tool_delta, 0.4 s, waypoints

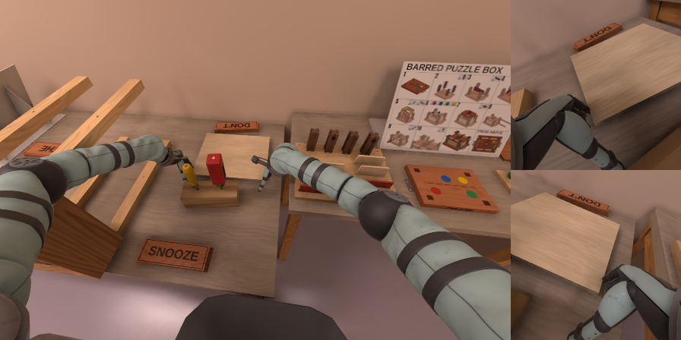R 20 619 438, -42 88 -24, 25 37 90, 63, tips 13 -10 103, 8 94 101, 5 37 62. L -263 619 471, 35 88 -34, 1 -36 -93, 62, tips 12 10 103, 8 -92 102, 5 -36 62. Base. Head 8 44. Camera 1368, -1 78 62, 100 2 0

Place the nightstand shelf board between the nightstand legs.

R513488494503501494483t500500501i517477507m500500500 L514508494499500505485t500500500i517520506m501500500 B500500500 E504497
